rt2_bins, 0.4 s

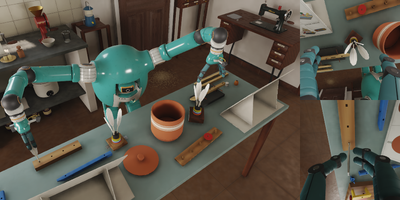R 439 -587 135, 25 5 -97, 94 21 25, 13, tips 0 -16 144, 12 15 146, -12 15 146. L 505 352 318, -1 0 -100, 0 -100 0, 126, tips 0 75 145, 12 -74 147, -12 -74 147. Base. Camera 1309 -354 1007, -70 31 -64, 40 92 0

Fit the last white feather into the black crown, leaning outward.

0 128 128 128 128 128 128 243 128 128 130 128 127 129 128 127 129 128 128 128 128 128 128 0 128 128 128 128 128 128 128 128 128 128 128 128
